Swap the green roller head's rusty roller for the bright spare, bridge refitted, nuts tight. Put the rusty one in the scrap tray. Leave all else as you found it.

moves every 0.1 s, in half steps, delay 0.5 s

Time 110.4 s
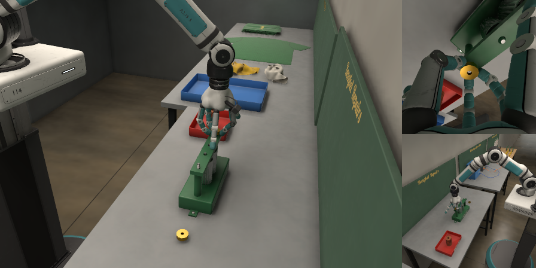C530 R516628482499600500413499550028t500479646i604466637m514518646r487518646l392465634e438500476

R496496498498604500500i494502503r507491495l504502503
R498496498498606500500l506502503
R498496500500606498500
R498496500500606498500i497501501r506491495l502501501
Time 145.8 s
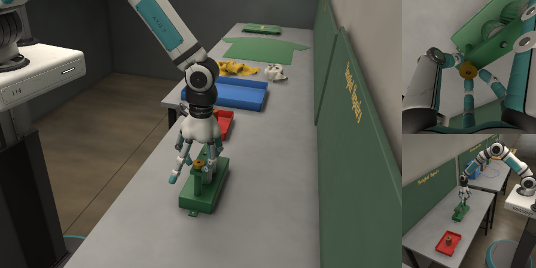C530 R503629436500600500598500478037t500473646i608465634m516522646r484521646l395466636e432494454

R496498500500396500500i505498496
R498496500500396500500l498499498
R498498498500396500500
R498498498500396500500i504499497
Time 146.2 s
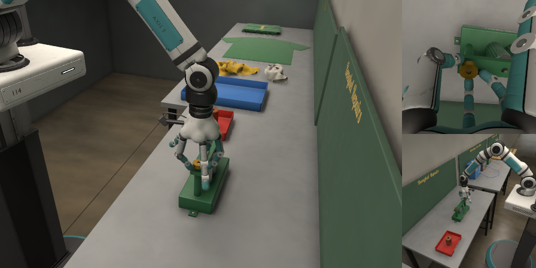C530 R503629436500600500584500554037t500473646i606466636m516522646r484521646l390464632e432494454

R496498500500396500500i504499496
R496498500500396500500
R498498500502396500500t500503500m498498500r502498500
R498498498502396500500t500504500m497496500r503497500
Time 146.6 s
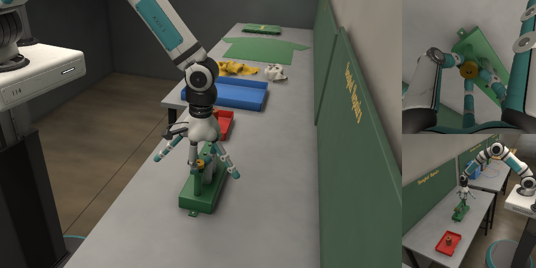C530 R503628436500600499521501598038t500473646i608465634m516522646r484521646l388464630e432494454

R496498498500416500500t500504500r503497500
R496498498500456500500t500504500m497496500r503496500
Rt500504500m497496500r503496500
R498498500t500501500m500499500r500499500
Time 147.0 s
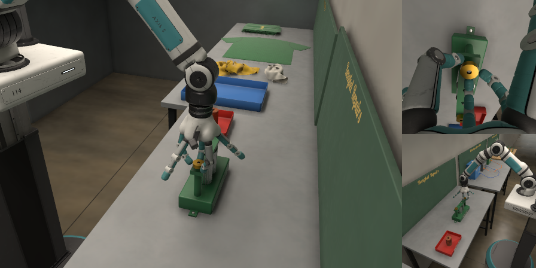C530 R503629436500600499445500584037t500473646i612464630m516522646r484521646l387463629e432494454

Rt500505497i499500501m497496497r503496497l501500501
R498498500500520498500t500509495i495501504m495492495r505493495l504501503
R498498500500562498500t500513493i494502505m493490494r507491494l507502506
R498498498500594500500t500512494i494502505l506502505
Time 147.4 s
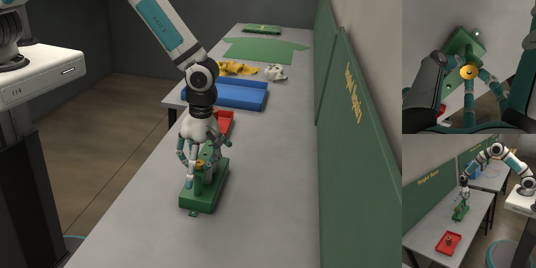C530 R503629436499600500412500548029t500477647i612464629m513519647r487518647l387463629e432494453

R498498498500604500500i494502505m491491494r505491495l506502505
R498496500500604500500i494502505l506502505
R498496500500604500500i494502504l506502505
R498496500500604500500i494502504l506502504
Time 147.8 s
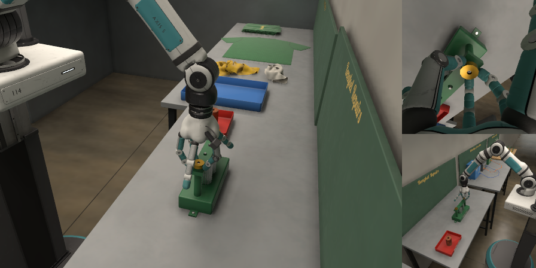C530 R503629436500600500415500553028t500478646i611464630m514518647r488518646l389464631e432494453

R498496500500604500500i494502504l503501502
R498498500500604500500i493502504
R498498500500604500500i493502504m491492494l503501501
R498496500500604500500
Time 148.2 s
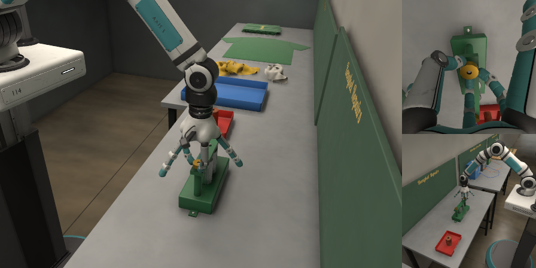C530 R503629436500600500483500599027t500479646i603467637m514517646r489518646l397466637e432494453

R498496500500606500500i495502503l503501502
R498496500500606500500m492492495l505502503
R498496500500604500500
R498496500500604500500t500512494l503501501
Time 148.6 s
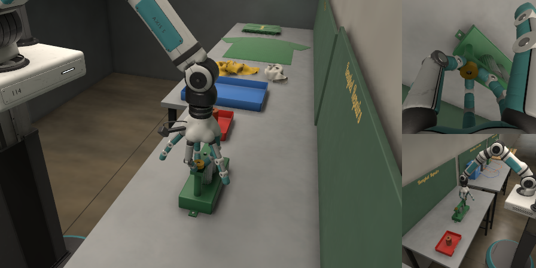C530 R503629436500600500558500582026t500479646i595469642m513517646r488517646l401468640e432494453

R498496498500604500500
R498496498498604500500l502501501
R498496500498604498500
R498498500500604498500
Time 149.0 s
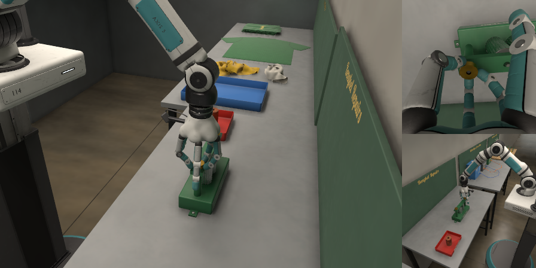C530 R503629436500600500599500516026t500479646i590471645m513517646r488517646l406469643e433494454

R498496498500606500500
R498496498500606500500
R498498500500604498500
R498496500500604498500
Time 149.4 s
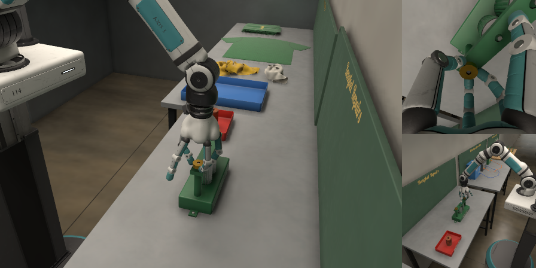C530 R503629436499600499581500441026t500479646i589471646m512517646r487517646l409470644e433494454

R498496500500604500500
R498498500500604500500
R498496500500604500500
R496496500500604500500
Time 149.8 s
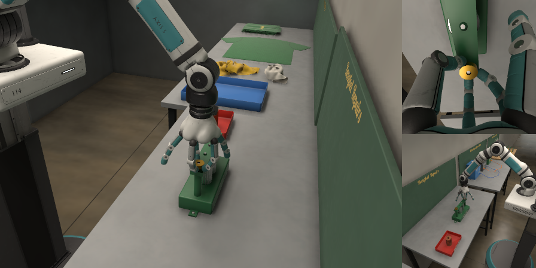C530 R503629436500600500515500401027t500479646i589471646m512517646r487517646l410471645e433494454

R498498500500606500500t500508496m494494496r505493496
R498498500500606500500t500502499m498498499r501498499
R498498500500592500500t500499500m499500500r499500500
R498498500500524500500m499501500r498500500
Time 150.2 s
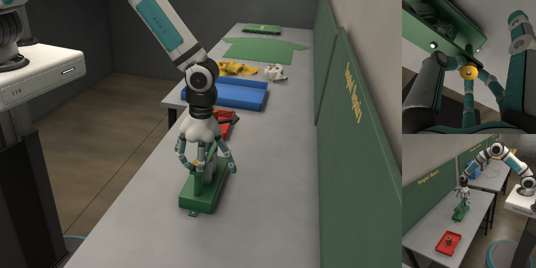C530 R503629436500600500441500420027t500479646i589471646m512517646r487518646l410471645e433494453

R496498500500450500500t500499500
R496498500500416500500t500499500m499501500r498500500
R496498500500410498500t500501500i523492484m498498499r501499500l477492484
R498498498500412498500t500506498i520493486m496494497r504495498l480493487
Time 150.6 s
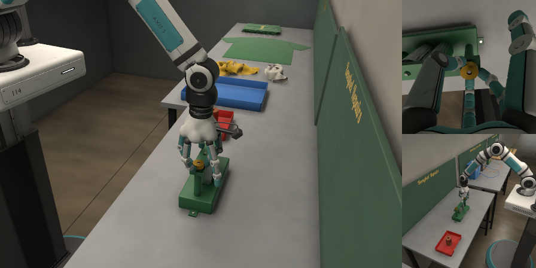C530 R503629436500600500401500485028t500479646i589471646m514517647r488519646l410471645e433494453

R498498498500418500500t500511495i510497493m494490495r507491496l490497494
R498498498500448500500t500512494i495502504m494488494r507491495l503501502
Ri494502504r508492495
R496498500500498500500i494502504l504501503
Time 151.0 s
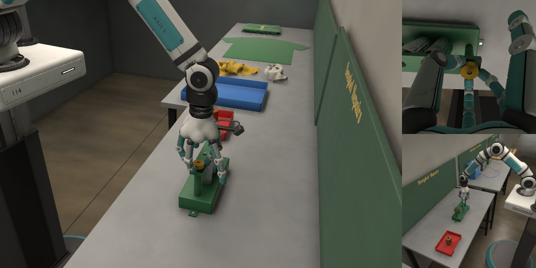C530 R503629436499600500412499452031t500477646i590471645m514519647r486519647l410471645e433494454

Ri493502504l506502504
Ri493502504l506502504
Ri493502504m494490494
R498498500500520500500t500517491i494502503m491485492r510487492l504501502
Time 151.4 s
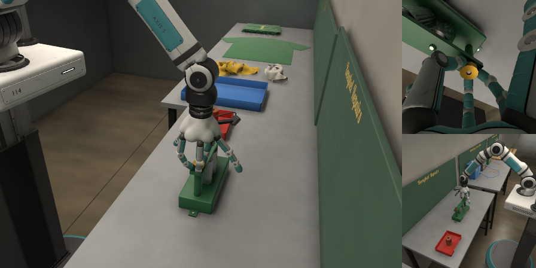C530 R503629436500600499443500418027t500480646i605466636m512519646r486517646l394466636e432494454

R498498498500556500500t500519489m489484490r511486491l503501502
R498498498500580500500i497501502l504501502
R498498498500588498500r508485491
R498498498500588498500m487485490
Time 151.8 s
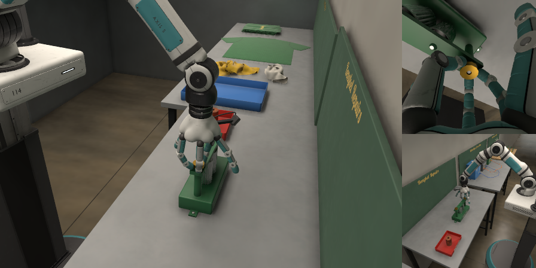C530 R503629436500600499444499417027t500480646i595469642m512518646r487518646l402468641e432494454

R498498498500588500500l502501501
R498496498500570500500t500510495m493493495r504492496l501500500
R498496500500534500500t500501500m499501500r499499500l499500500
Rt500499500i501500500m498502500r497499500
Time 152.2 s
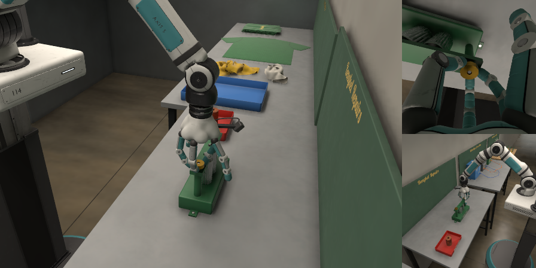C530 R503629436499600500419499442026t500480646i591471644m513517646r489518646l405469643e433494454

R496496498500502500500m498502500
Rt500499499m498502499r497499499
hold
Rt500496500i501500499m502505500r496502500l499500499
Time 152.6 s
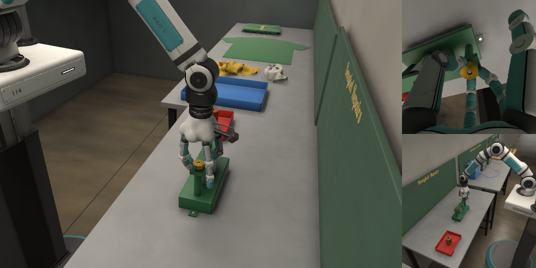C530 R503629436500600500400500502027t500480646i590471645m516515646r492520646l408470644e433494454

R498496500t500497500i509497494m501502500r497501500l492497495
R498490500t500495500i510496494m503504500r496503500l491497494
R498480500t500493500i513496492m504505500r495505500l489496493
R494460500500496500500t500490501i512496491m505508501r494507501l491497493
R488440501500490500500t500489501i510497492m506509501r493509501l491497493
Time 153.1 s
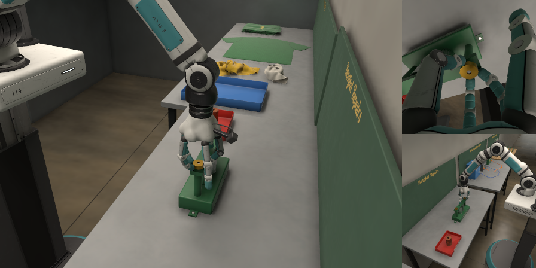C530 R503628436500600500400500503031t500477646i591471645m514518646r488521646l407470644e432494453

R478418505500482500500t500489500i508497493m507510500r493509500l493498494
R468402506500474500500t500489500m507510500r493509500l495499495
R461398507500472500500t500489500m507510500r493509500l497499497
R461404507502474500500t500489500m507509500r493509500
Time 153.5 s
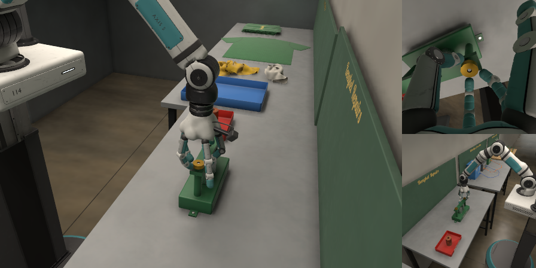C530 R503627436500600500400500503038t500473646i599468640m516522646r485523646l400467639e432493454

R468424506502480502500i501500499
R476446504500486502500r497504500
R488472503500492500500t500499500
R494490500
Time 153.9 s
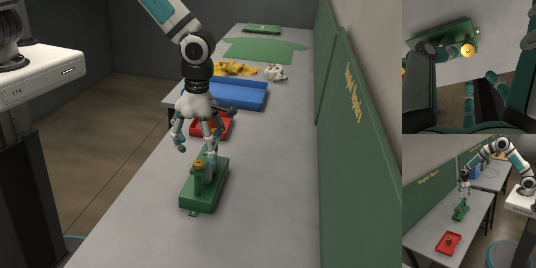C530 R499610437500600499400500490067t500458646i611464631m525534647r476534646l389464631e422483456

R496498498
hold
hold
hold
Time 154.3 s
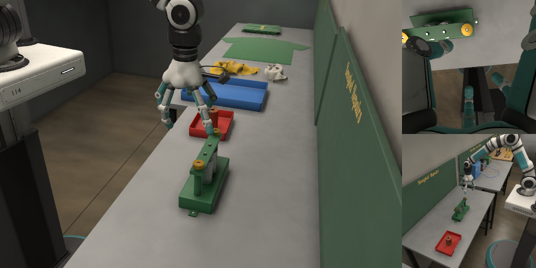C530 R493593439500600500403500475088t500447646i612463629m531542647r470542647l387463629e410474459

hold
hold
hold
hold
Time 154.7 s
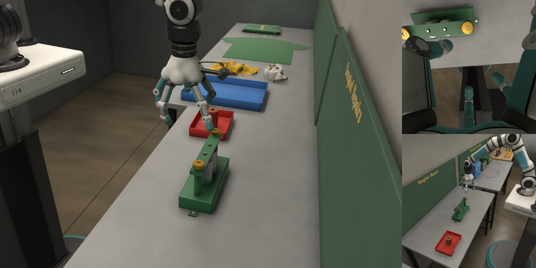C530 R492592439500600500404500473089t500447647i613463629m531542647r469542647l387463629e409473459

hold
hold
hold
hold
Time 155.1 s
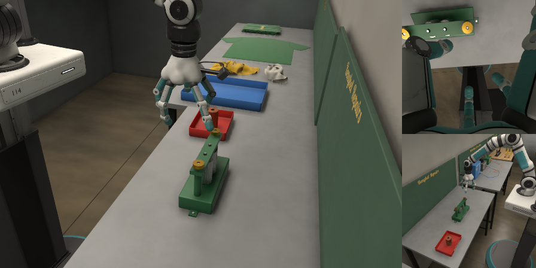C530 R492592439500600500404500474089t500447647i613463629m531542647r469542647l387463629e409473459

hold
hold
hold
hold
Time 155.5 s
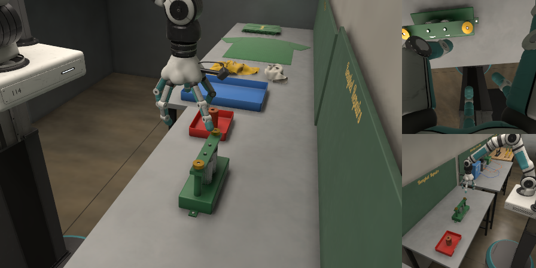C530 R492592439500600500404500474089t500447647i613463629m531542647r469542647l387463629e409473459

done
